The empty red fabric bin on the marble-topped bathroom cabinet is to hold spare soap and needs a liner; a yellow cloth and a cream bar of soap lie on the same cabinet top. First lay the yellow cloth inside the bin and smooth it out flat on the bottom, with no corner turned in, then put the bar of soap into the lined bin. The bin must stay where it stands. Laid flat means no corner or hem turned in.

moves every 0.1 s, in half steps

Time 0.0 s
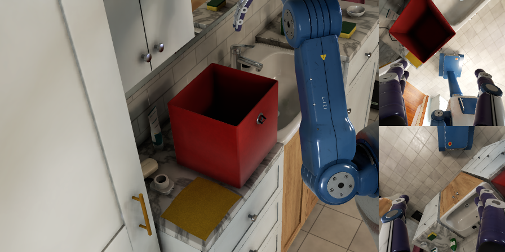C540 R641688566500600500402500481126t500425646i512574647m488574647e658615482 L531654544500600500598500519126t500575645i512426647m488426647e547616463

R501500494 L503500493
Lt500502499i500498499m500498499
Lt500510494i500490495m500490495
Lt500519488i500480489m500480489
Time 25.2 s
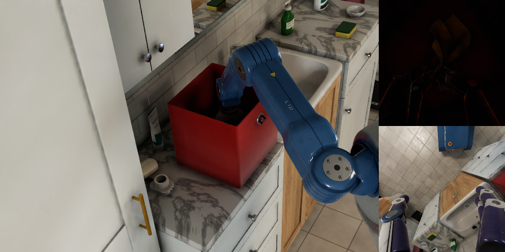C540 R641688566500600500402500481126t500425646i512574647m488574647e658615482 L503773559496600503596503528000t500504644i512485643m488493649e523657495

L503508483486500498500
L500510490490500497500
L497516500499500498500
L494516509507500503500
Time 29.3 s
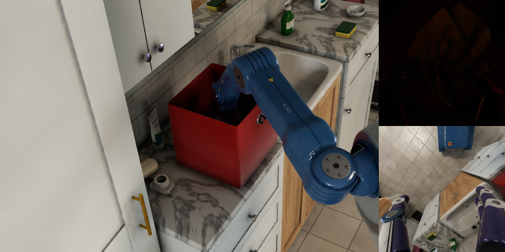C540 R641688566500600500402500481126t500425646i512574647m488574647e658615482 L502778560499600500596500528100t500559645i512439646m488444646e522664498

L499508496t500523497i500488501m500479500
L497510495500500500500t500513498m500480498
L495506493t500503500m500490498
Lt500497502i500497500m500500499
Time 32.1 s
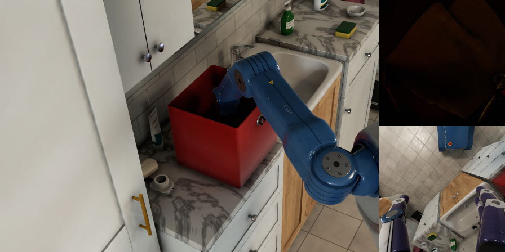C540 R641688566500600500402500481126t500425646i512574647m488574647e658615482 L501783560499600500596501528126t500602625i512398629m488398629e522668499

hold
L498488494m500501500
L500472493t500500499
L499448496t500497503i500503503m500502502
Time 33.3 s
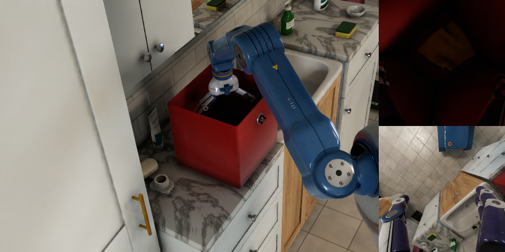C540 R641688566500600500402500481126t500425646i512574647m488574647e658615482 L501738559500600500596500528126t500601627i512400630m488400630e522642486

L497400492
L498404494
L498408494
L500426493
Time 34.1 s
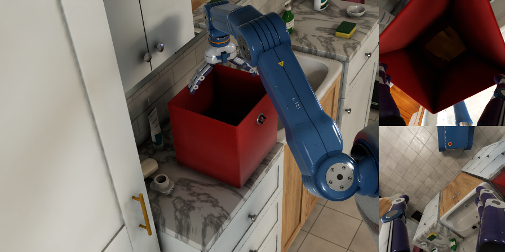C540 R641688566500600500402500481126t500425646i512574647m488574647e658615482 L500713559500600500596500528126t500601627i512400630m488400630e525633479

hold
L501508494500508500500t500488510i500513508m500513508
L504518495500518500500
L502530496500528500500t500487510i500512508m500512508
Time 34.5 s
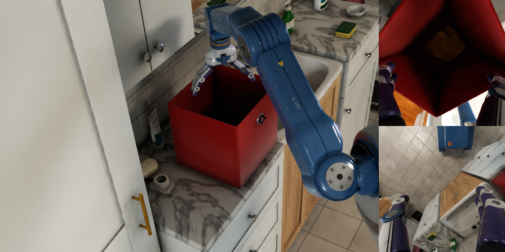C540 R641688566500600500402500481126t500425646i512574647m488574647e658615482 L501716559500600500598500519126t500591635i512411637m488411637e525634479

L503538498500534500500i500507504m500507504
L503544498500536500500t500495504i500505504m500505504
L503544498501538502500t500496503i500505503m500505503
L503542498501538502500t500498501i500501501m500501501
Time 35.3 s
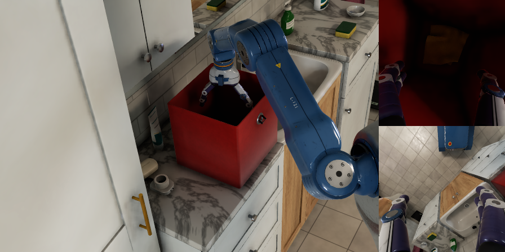C540 R641688566500600500402500481126t500425646i512574647m488574647e658615482 L502735561500600500593500463126t500576644i512423644m488423644e524640485

L503542498500538500500t500502499i500498499m500498499
L503542498501538502500t500509497i500494498m500494498
L503542498501538502500t500511495i500492497
L503542498500538500500
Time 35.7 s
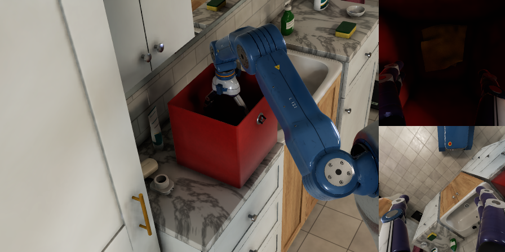C540 R641688566500600500402500481126t500425646i512574647m488574647e658615482 L503744562500600500578500437126t500582642i512420643m488419643e524645488

L503542498500538500500
L502540499502538499500
L502540499503538500500
L503540498501538502500
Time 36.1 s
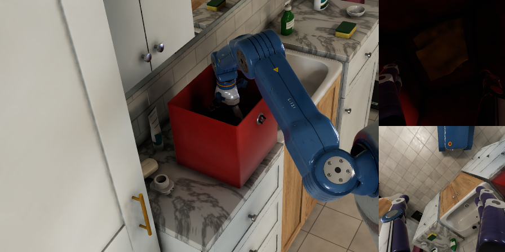C540 R641688566500600500402500481126t500425646i512574647m488574647e658615482 L503754563500600500556500417126t500583641i512419643m488419643e524650492

L503542498501538502500
L503542498500538500500
L503542498500538500500
L503538498500536500500
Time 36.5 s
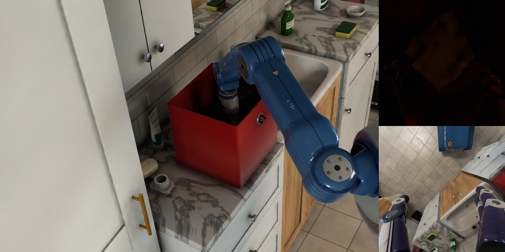C540 R641688566500600500402500481126t500425646i512574647m488574647e658615482 L504763564500600500530500405126t500583641i512419642m488419643e525656495

L503536498501534502500
L503528498503526500500
L502518496502518499500
L501506494500508500500
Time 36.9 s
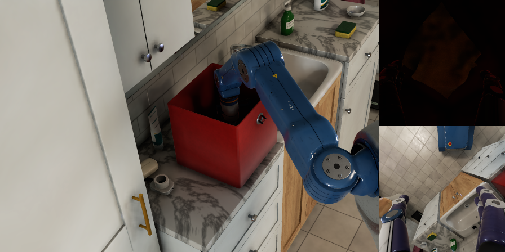C540 R641688566500600500402500481126t500425646i512574647m488574647e658615482 L505769565501600500513500401126t500583641i512419642m488419643e525660497

hold
L500498493
hold
L498500494
L498518494501500502500
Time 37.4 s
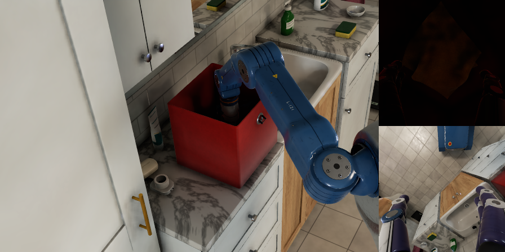C540 R641688566500600500402500481126t500425646i512574647m488574647e658615482 L505770565500600500513500401126t500583641i512419642m488419643e525661498

L498536494501502502500
L498540494
L497534495
L499520496
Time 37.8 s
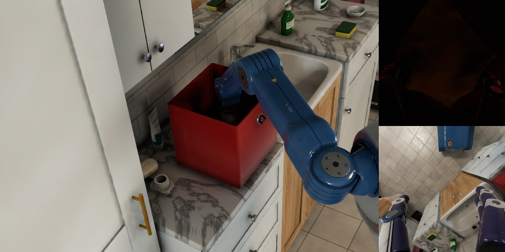C540 R641688566500600500402500481126t500425646i512574647m488574647e658615482 L504778565500600500512500401126t500583641i512419642m488419643e525667500

hold
hold
hold
hold
hold
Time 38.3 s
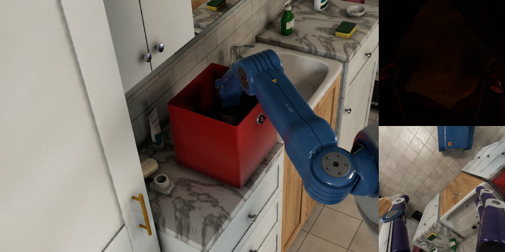C540 R641688566500600500402500481126t500425646i512574647m488574647e658615482 L504779565500600501512501401126t500583641i512419642m488419643e525667500

L498500494
L500504493
L500506493
L500508493
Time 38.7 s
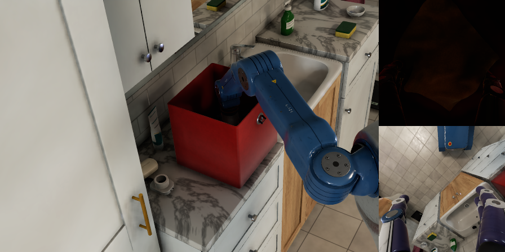C540 R641688566500600500402500481126t500425646i512574647m488574647e658615482 L504779565500600501512501401126t500583640i512419642m488419643e525668500

L500510493
Lt500499501
hold
hold
L502512489500502500500t500511493i500488491m500488491
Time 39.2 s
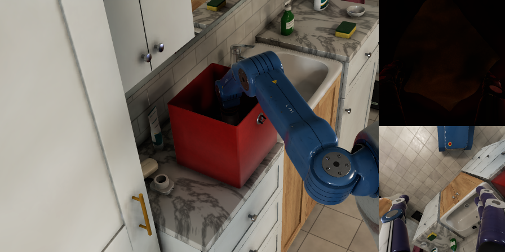C540 R641688566500600500402500481126t500425646i512574647m488574647e658615482 L504779565500600501512501401126t500583641i512419642m488419643e525669500

L503518483500504500500t500512491i500486489m500486489
L502520482t500512491i500488491m500486489
Lt500507494i500494496m500491492
hold
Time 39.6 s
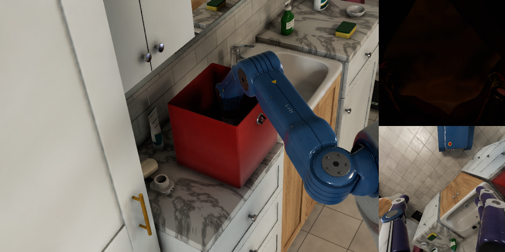C540 R641688566500600500402500481126t500425646i512574647m488574647e658615482 L505781564500600501510501400126t500597631i512408634m488408634e525668500

L501504492500500500500t500501499
L501504492t500497502i500502501m500500499
Lt500492506i500506504m500504503
L501506487t500493505i500504503m500502502
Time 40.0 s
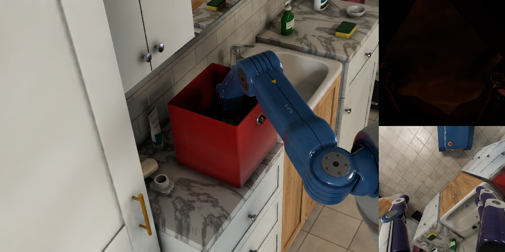C540 R641688566500600500402500481126t500425646i512574647m488574647e658615482 L505782564500600502510502401126t500597630i512408635m488408635e524668500

L503514483497502500500t500498501i500498499m500497499
L502516486t500504496i500491495m500492495
L501516487500502500500t500507494i500490494m500491494
L500514490t500506495i500492495m500492495
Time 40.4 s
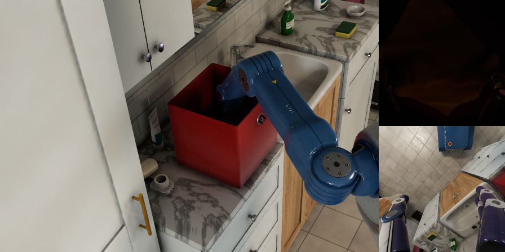C540 R641688566500600500402500481126t500425646i512574647m488574647e658615482 L505782562500600501509501400126t500600627i512400630m488402631e524668500

Lt500504497i500496497m500494496
Li500500499m500496497
Li500501501
Li500502501
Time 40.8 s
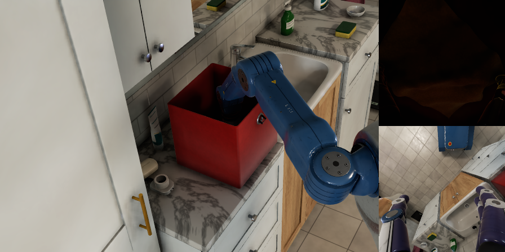C540 R641688566500600500402500481126t500425646i512574647m488574647e658615482 L505783562500600501508501400126t500603625i512396628m488395627e524669500

L500502490503500500500m500502501
L500498493506500501500t500500499i500502502m500502502
L499500491508500501500
L500500490
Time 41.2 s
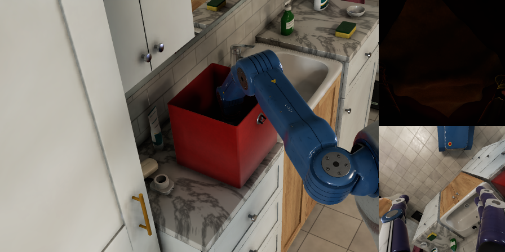C540 R641688566500600500402500481126t500425646i512574647m488574647e658615482 L505783562500600503508503400126t500602625i512398629m488397628e524667499

L500502483506500501500
L501504477t500501499
L502506479i500500499m500501500
hold
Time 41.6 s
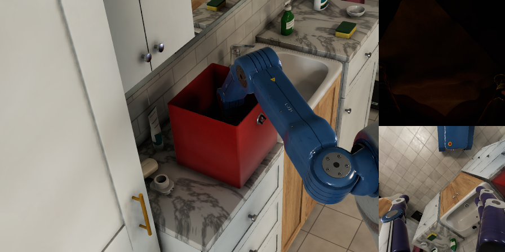C540 R641688566500600500402500481126t500425646i512574647m488574647e658615482 L505782560500600504508504400126t500601626i512398629m488397629e523665498

Lt500502498
hold
hold
L500504493500500500500
L500502493496500501500
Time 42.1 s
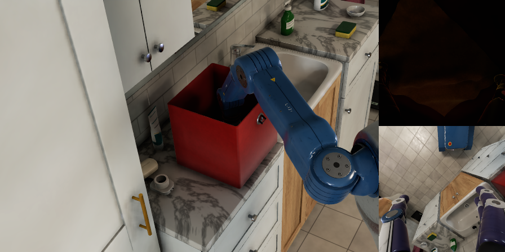C540 R641688566500600500402500481126t500425646i512574647m488574647e658615482 L505782560500600502508502400126t500601626i512400630m488399630e524665499

L500502493493500500500t500503497
L500502493492500499500i500497498
Lt500502499m500498499
L500504497496500501500t500502499i500497498m500498499
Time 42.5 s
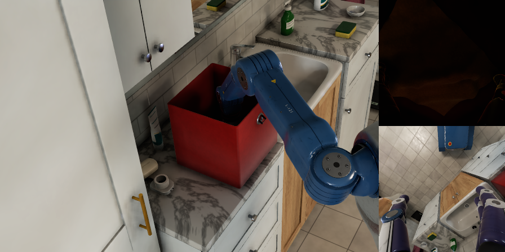C540 R641688566500600500402500481126t500425646i512574647m488574647e658615482 L505782559500600499508499400126t500601626i512398628m488398629e524667499

L504502502t500501499m500499499
L509502506
Li500501501
L505502494
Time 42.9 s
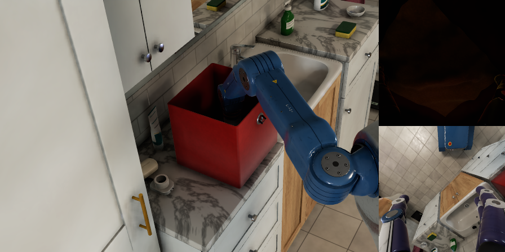C540 R641688566500600500402500481126t500425646i512574647m488574647e658615482 L506782562500600498508498400126t500602626i512396627m488397628e525668500

hold
Li500502501
L500494493500500500500m500501500
L501480492497500500500
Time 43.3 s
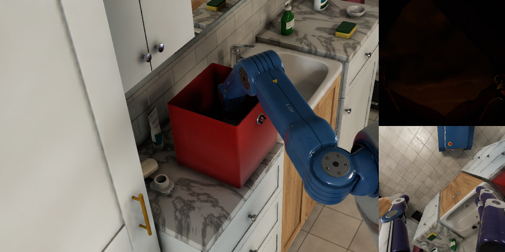C540 R641688566500600500402500481126t500425646i512574647m488574647e658615482 L506782562500600498508498400126t500602626i512399629m488400630e525668500

L500460490497498500500
L499432491500494500500m500497498
L496410491503490500500i500498499
L493398490503480500500
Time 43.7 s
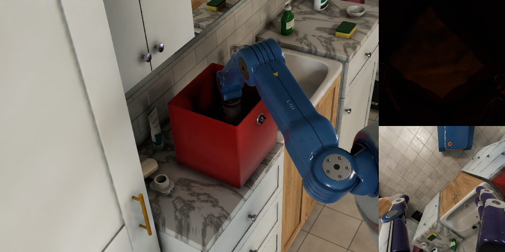C540 R641688566500600500402500481126t500425646i512574647m488574647e658615482 L506767561500600499514499401126t500602626i512398629m488398629e525658497

L490400490500470500500
L489402491498466501500
L489398491498464501500
L490398490498464501500
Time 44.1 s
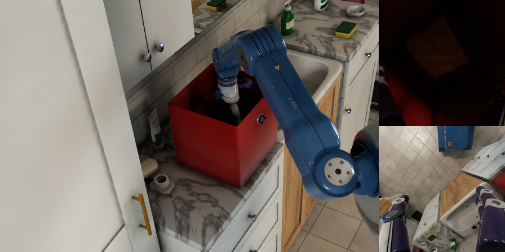C540 R641688566500600500402500481126t500425646i512574647m488574647e658615482 L504745560500600499538499408126t500602626i512397629m488397628e524646489

L490400490500464500500
L490402490500464500500
L489402491498464501500
L489404491498466501500
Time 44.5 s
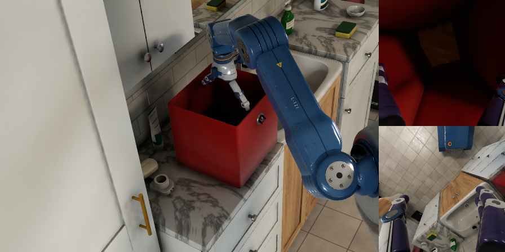C540 R641688566500600500402500481126t500425646i512574647m488574647e658615482 L502725559500600499561499421126t500602626i512397629m488397628e524637482

L492416489499470498500
L494434492499478498500
L496456491498486501500
L497478492498492501500
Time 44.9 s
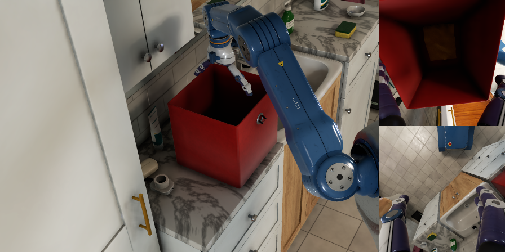C540 R641688566500600500402500481126t500425646i512574647m488574647e658615482 L501713559501600499572499430126t500602626i512397629m488397628e525633479

hold
hold
hold
L502514496501492502500t500495505i500506504m500506504
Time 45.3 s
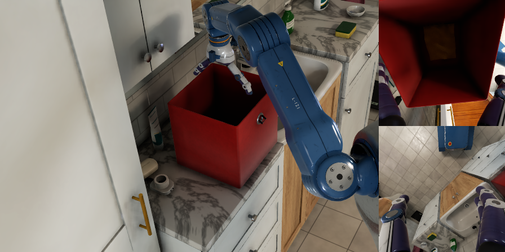C540 R641688566500600500402500481126t500425646i512574647m488574647e658615482 L501713559501600499573498431126t500602626i512398629m488398628e525633479

L503530498501482502500
L503548498500472500500t500495504m500506503
L504560499501464502500i500499499m500501501
L506566501501460502500t500494504i500502501m500504502
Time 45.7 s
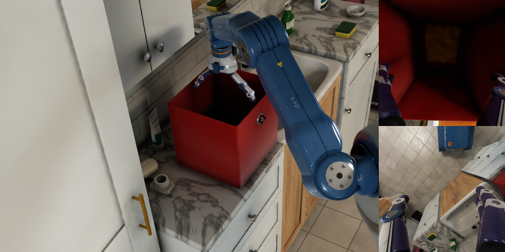C540 R641688566500600500402500481126t500425646i512574647m488574647e658615482 L501724560500600499586499449126t500596631i512403632m488404632e524636481

L506566501501460502500t500499501i500500499m500502501
L507566500501462502500t500497503i500503502m500505503
L507568500501460502500t500503498i500501500m500498499
L506564501501462502500
